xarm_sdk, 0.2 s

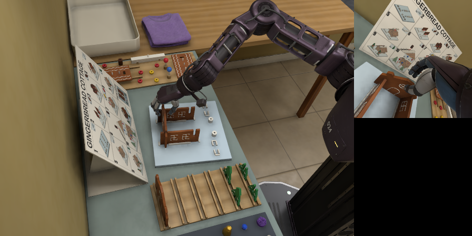R 620 -127 989, 10 -2 -100, 99 7 9, 26, tips 12 20 104, 20 58 105, 5 59 105, -9 34 54, -18 33 49. Base. Camera 617 494 1750, -4 -62 -79, -100 0 5
arm.set_servo_cartesian([619.9, -127.3, 989.0, 174.6, 1.6, 94.2])
arm.set_gripper_position(277)
arm.move_thumb(12.4, 19.7, 104.2)
arm.move_index(20.0, 58.4, 105.5)
arm.move_middle(5.3, 58.7, 104.8)
arm.move_ring(-8.6, 34.1, 54.0)
arm.move_little(-17.9, 32.9, 48.6)
base.move(0.0, 0.0, 0.0)

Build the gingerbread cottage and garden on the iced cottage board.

arm.set_servo_cartesian([620.7, -79.6, 1006.6, 174.7, 1.5, 95.5])
arm.set_gripper_position(276)
arm.move_thumb(12.3, 20.0, 104.2)
arm.move_index(20.0, 59.0, 105.4)
arm.move_middle(5.2, 58.9, 104.9)
arm.move_ring(-8.6, 34.1, 54.8)
arm.move_little(-17.9, 32.9, 50.4)
base.move(0.1, 0.0, 0.0)
